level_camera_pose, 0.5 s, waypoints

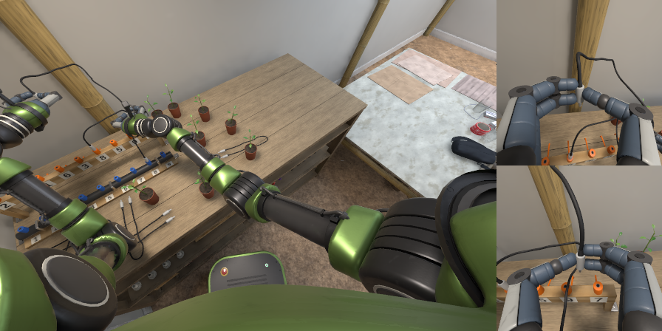R -460 519 537, -65 23 73, 76 6 65, 6, tips 0 -11 128, 12 12 130, -12 12 130. L -614 374 457, -44 20 88, 89 -4 45, 5, tips 0 12 128, 12 -10 131, -12 -10 130. Base. Camera 1608, 0 86 51, 100 0 0
R385630384435523573576506565006t500500500i500500500m500500500 L346594364456520588589496545005t500500500i500500500m500500500 B500500500

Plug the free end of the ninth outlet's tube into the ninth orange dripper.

R377634378444518581581491558000t500508496i500494498m500493497 L336610359443501582582510556000t500494497i500505498m500505498
